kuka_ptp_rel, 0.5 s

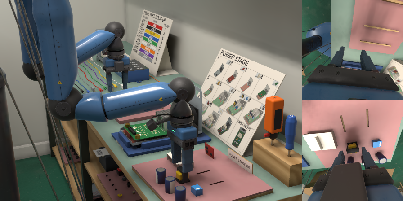R joints 20 -6 107 0 -101 -23, 380 -323 71, 0 0 -100, 6 -100 0, 55. L joints 7 -8 122 0 -113 -97, 369 251 137, 0 0 -100, 100 0 0, 50. Torso joints 729. Base. Camera -138 -1462 704, 33 88 -33, 93 -36 -3

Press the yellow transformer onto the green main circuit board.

R: PTP_REL {A1 -0.14, A2 0.05, A3 -1.41, A4 0.00, A5 1.34, A6 0.14}
L: PTP_REL {A1 -0.03, A2 0.05, A3 -0.05, A4 -0.01, A5 -0.02, A6 0.03}
